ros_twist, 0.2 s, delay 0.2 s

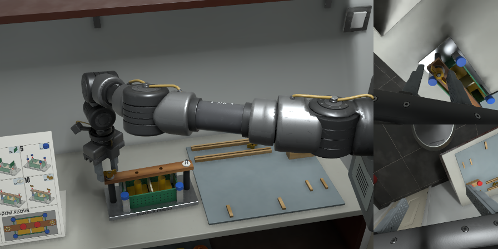R 381 -62 451, 0 0 -100, 0 100 0, 110. L 333 775 135, 0 0 -100, 79 -62 0, 44. Base. Camera -713 527 1066, 81 2 -59, 1 -100 -1

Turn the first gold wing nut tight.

right_twist: {linear: {x: 0.000, y: 0.000, z: 0.000}, angular: {x: 0.00, y: 0.00, z: 0.00}}
right_gripper: {position: 0.110}
left_twist: {linear: {x: -0.019, y: -0.019, z: -0.002}, angular: {x: 0.00, y: 0.00, z: 0.13}}
left_gripper: {position: 0.044}
cmd_vel: {linear: {x: 0.000, y: 0.000}, angular: {z: 0.00}}
